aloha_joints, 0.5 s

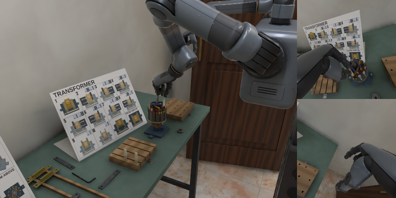R joints 116 117 -119 114 -96 50 -151, 499 -389 317, 0 0 -100, 99 -15 0, 50, tips 16 1 124, 28 91 126, 6 44 75, -13 40 66. L joints 116 45 -114 119 -117 54 -49, 462 0 212, 1 -26 -97, -96 -28 6, 0, tips 16 -39 123, 24 -53 125, 6 -45 64, -14 -43 56. Torso joints 727. Base. Camera 16 1016 704, 41 -81 -42, -89 -46 0
[2.032, 0.783, -1.990, 2.073, -2.038, 0.947, -0.849, 0.00, 0.016, -0.039, 0.123, 0.024, -0.053, 0.125, 0.006, -0.045, 0.064, -0.014, -0.043, 0.056, 2.020, 2.048, -2.085, 1.984, -1.678, 0.878, -2.629, 0.52, 0.016, 0.001, 0.124, 0.028, 0.091, 0.126, 0.006, 0.044, 0.075, -0.013, 0.040, 0.066, 0.727, 0.000, 0.000, 0.000]

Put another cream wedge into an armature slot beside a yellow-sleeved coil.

[2.015, 0.762, -1.995, 2.059, -2.054, 0.950, -0.839, 0.00, 0.018, -0.046, 0.121, 0.023, -0.046, 0.122, 0.006, -0.045, 0.064, -0.013, -0.043, 0.056, 2.020, 2.048, -2.085, 1.984, -1.678, 0.878, -2.628, 0.52, 0.016, 0.001, 0.124, 0.028, 0.091, 0.126, 0.006, 0.044, 0.075, -0.013, 0.040, 0.066, 0.727, 0.000, 0.000, 0.000]
